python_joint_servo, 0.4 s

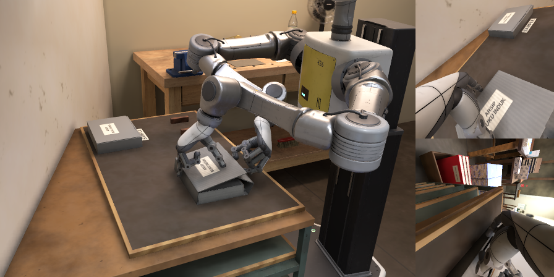R joints 93 14 -97 124 23 -71 22, 454 218 48, 81 1 -58, -21 94 -28, 21, tips 16 28 121, 16 83 124, 7 47 80, -11 43 71. L joints 62 72 -56 126 75 -78 57, 571 251 68, -29 1 -96, -94 21 29, 73, tips 9 10 133, 16 -112 134, 7 -47 80, -11 -43 71. Torso joints 624. Base. Camera 778 1190 605, -21 -88 -42, -97 23 2
right.servo_j([1.627, 0.238, -1.686, 2.162, 0.410, -1.246, 0.377])
right.gripper.move(0.021)
right.move_thumb(0.016, 0.028, 0.121)
right.move_index(0.016, 0.083, 0.124)
right.move_middle(0.007, 0.047, 0.080)
right.move_ring(-0.011, 0.043, 0.071)
left.servo_j([1.081, 1.257, -0.976, 2.201, 1.302, -1.360, 0.991])
left.gripper.move(0.073)
left.move_thumb(0.009, 0.010, 0.133)
left.move_index(0.016, -0.112, 0.134)
left.move_middle(0.007, -0.047, 0.080)
left.move_ring(-0.011, -0.043, 0.071)
torso.move(0.624)
base.move(0.000, 0.000, 0.000)

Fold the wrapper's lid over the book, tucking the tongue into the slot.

right.servo_j([1.619, 0.227, -1.684, 2.159, 0.396, -1.280, 0.402])
right.gripper.move(0.028)
right.move_thumb(0.015, 0.020, 0.122)
right.move_index(0.016, 0.081, 0.123)
left.servo_j([1.038, 1.274, -0.984, 2.265, 1.175, -1.325, 1.039])
left.gripper.move(0.071)
left.move_thumb(0.009, 0.008, 0.133)
left.move_index(0.016, -0.113, 0.134)
left.move_middle(0.007, -0.048, 0.080)
